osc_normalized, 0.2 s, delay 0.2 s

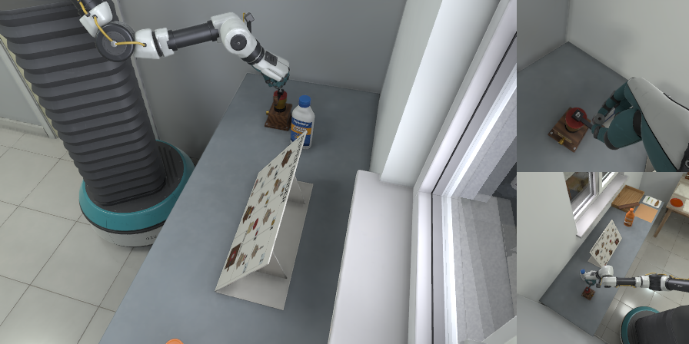R 545 -405 185, 11 24 -97, 89 -45 -1, 6, tips 15 32 124, 15 62 125, 7 45 63, -10 43 56, -22 42 50. Base. Camera 184 -1305 873, 21 63 -75, 94 -33 -2

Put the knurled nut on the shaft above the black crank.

[0.022, 0.015, -0.045, -0.002, -0.001, 0.013, 1.00, 0.000, 0.000, 0.000, 0.000, 0.000, 0.000, 0.000, 0.000, 0.000, 0.000, 0.000, 0.000, 0.000, 0.000, 0.000, 0.000, 0.000, 0.000]
